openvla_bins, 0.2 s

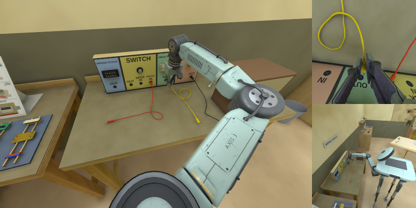R 86 -129 699, -5 53 85, -93 28 -23, 11. Base. Head -2 45. Camera 480, 0 -71 -70

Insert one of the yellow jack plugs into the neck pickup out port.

126 124 144 119 137 141 0 128 128 128 128 128
